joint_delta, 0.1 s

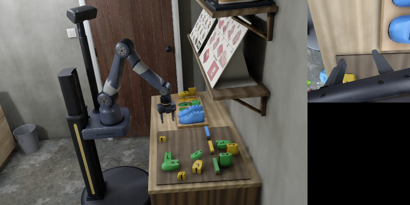R joints 15 32 102 3 47 -121, 433 -93 77, -1 5 -100, 97 23 0, 60. Torso joints 498. Base. Camera 440 -1648 1005, -5 89 -45, 99 0 -10

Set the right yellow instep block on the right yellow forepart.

R567498504480492532500 B500500500
